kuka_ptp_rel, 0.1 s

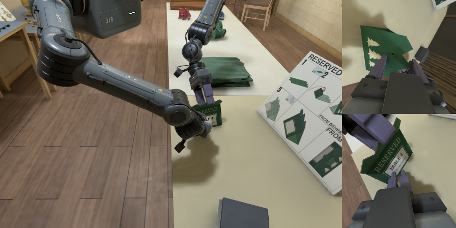R joints 80 38 -110 76 -32 39 49, 541 -109 40, -10 76 -65, 99 6 -9, 13. L joints 95 21 -121 110 -23 -38 -146, 521 -47 101, 59 -45 -67, 53 -40 74, 67. Torso joints 625. Base. Camera 760 -682 580, -41 66 -63, 84 54 2

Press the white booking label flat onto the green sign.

R: PTP_REL {A1 0.13, A2 0.10, A3 -0.04, A4 -0.12, A5 -0.13, A6 0.23, A7 -0.07}
R: GRIP(46.0)
L: PTP_REL {A1 0.08, A2 0.05, A3 0.07, A4 0.19, A5 -0.16, A6 -0.07, A7 0.14}
L: GRIP(66.0)
